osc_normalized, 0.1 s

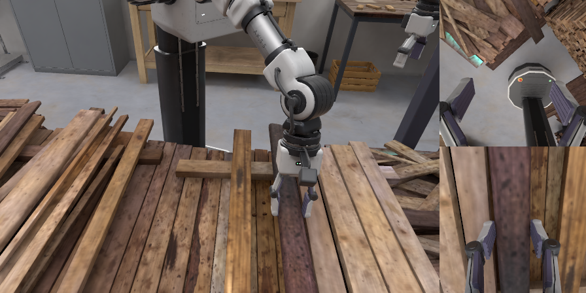R 759 -343 90, 18 -16 -97, -70 -72 -1, 48. L 680 248 216, 0 0 -100, 0 -100 0, 96. Camera 959 -712 538, -59 53 -61, 65 76 3

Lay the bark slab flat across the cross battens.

[-0.005, -0.024, -0.057, 0.000, 0.000, 0.000, 0.22, 0.000, 0.000, 0.000, 0.000, 0.000, 0.000, -1.00]
